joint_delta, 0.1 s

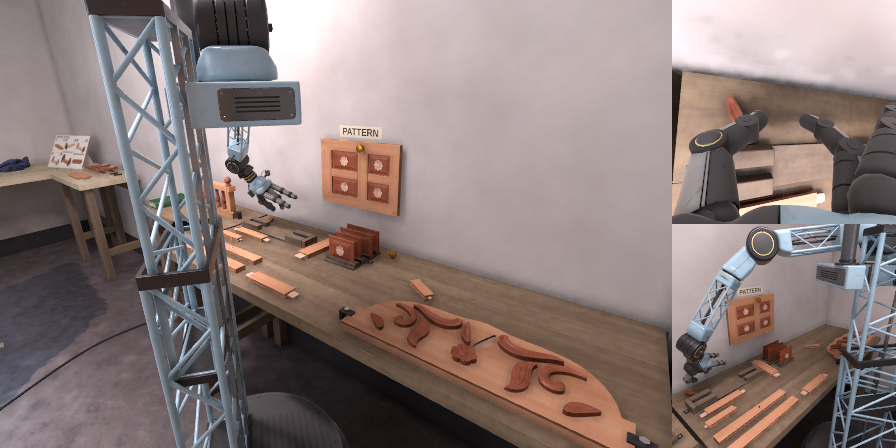R joints -90 91 10 56 114 -49 9, 147 815 75, 56 10 -82, 58 -75 30, 42, tips 0 -34 176, 30 125 157, 0 32 178, -30 124 157. Torso joints 870. Camera 85 -830 584, 20 92 -35, 98 -22 -2

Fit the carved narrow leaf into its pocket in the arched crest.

R500457488558484555509487t500505499i500499501m500494499r500498501 T503
